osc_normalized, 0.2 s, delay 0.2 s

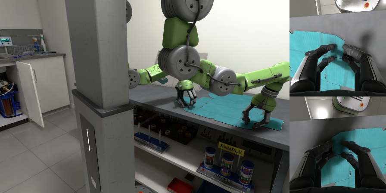R 493 -281 20, -5 24 -97, -20 95 25, 18, tips 18 -18 147, 18 16 146, -18 16 147, -18 -18 147. L 426 41 20, 5 -25 -97, -20 95 -26, 19, tips 18 19 147, 18 -16 146, -18 -16 146, -18 19 148. Base. Camera -358 -582 421, 57 75 -34, 80 -61 0

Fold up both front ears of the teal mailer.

[-0.029, 0.041, 0.006, -0.001, -0.004, -0.020, 0.71, 0.000, 0.006, -0.006, 0.000, 0.000, 0.000, 0.000, 0.000, 0.000, 0.000, 0.007, 0.000, 0.001, 0.048, 0.008, 0.002, -0.007, -0.029, 0.96, 0.000, -0.042, -0.016, 0.000, 0.048, -0.016, 0.000, 0.048, -0.016, 0.000, -0.046, -0.016, 0.000, 0.000, 0.000]
